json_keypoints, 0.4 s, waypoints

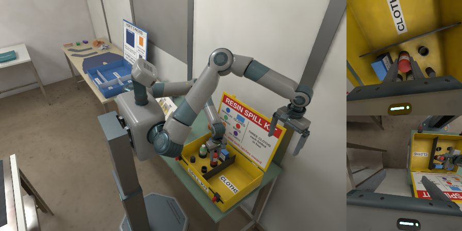R 541 -480 1345, 0 0 -100, 0 100 0, 128. L 453 -139 943, 0 0 -100, -100 7 0, 37. Base. Camera -215 -876 2094, 35 70 -63, 88 -48 -4
{"right": {"points": [541.3, -480.5, 1465.1, 541.1, -554.4, 1345.0, 541.0, -406.4, 1345.1]}, "left": {"points": [452.3, -139.3, 1063.1, 423.9, -136.9, 943.1, 481.2, -141.1, 943.2]}, "base": [0.0, 0.0, 0.000]}

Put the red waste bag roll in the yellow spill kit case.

{"right": {"points": [541.2, -480.4, 1465.1, 541.0, -554.4, 1345.1, 541.0, -406.4, 1345.1]}, "left": {"points": [452.8, -138.3, 1052.6, 426.5, -136.2, 932.5, 479.7, -140.1, 932.7]}}
